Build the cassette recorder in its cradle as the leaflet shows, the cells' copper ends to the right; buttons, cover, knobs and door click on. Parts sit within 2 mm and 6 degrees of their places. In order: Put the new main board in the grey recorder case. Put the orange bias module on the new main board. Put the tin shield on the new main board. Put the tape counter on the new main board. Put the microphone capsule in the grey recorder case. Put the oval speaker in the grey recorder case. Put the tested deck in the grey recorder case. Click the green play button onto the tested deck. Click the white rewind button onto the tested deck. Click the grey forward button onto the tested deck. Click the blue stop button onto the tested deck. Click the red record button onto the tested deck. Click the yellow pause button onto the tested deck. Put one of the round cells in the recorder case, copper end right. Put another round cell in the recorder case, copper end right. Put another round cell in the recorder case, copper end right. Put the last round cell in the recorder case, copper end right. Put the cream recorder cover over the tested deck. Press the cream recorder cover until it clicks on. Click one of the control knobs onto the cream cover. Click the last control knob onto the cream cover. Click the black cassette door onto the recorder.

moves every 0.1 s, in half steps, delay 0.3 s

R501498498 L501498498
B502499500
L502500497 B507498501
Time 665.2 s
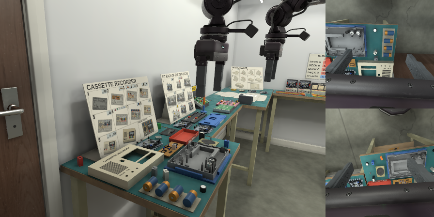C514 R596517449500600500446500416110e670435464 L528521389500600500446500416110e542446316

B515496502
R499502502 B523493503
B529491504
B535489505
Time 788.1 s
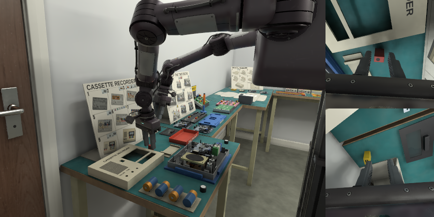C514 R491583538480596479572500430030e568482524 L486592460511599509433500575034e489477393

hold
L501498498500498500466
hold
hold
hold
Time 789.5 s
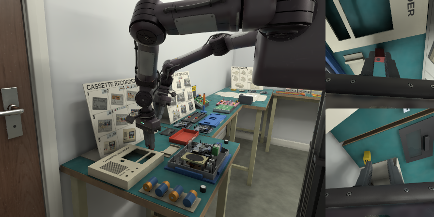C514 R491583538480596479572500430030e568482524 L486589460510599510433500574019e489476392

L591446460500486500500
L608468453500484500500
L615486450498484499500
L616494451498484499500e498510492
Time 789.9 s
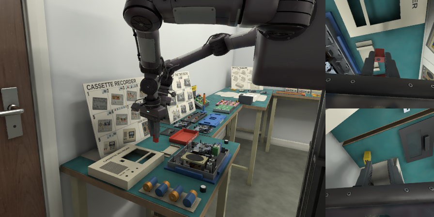C514 R491583538480596479572500430030e568481523 L496576456509599510428499569019e486467383

L619496451500482500500e501510506
Re493504493 L616496451500482500500e502514511
L611498452501484498500e504518522
L597504458499488497500
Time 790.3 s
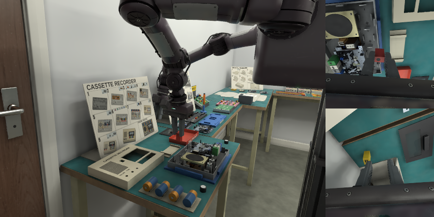C514 R491583538480596479572500430030e568482523 L524573444507599511419499558019e485468381

R502498497 L574512466498490499500
L545522480500494500500
L520530489
L505530496
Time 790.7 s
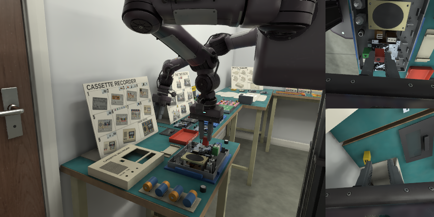C514 R491583538480596479572500430030e568482523 L543573436507599512414500551019e487473387

L499524497
L499516497500498500500
L501506498
hold
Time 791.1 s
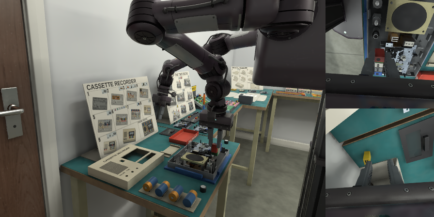C514 R491583538480596479572500430030e568482523 L547579435507599512413500549019e488479388

hold
hold
L503500499
L505500503502502501500
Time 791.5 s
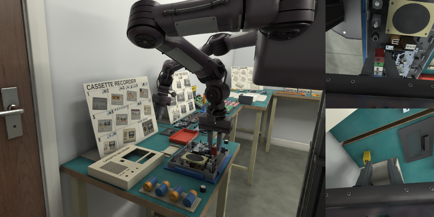C514 R491583538480596479572500430030e568482523 L547581435507599512412500548019e488479388

hold
L503500499502500501500
L501504498
L501508496
L499508497
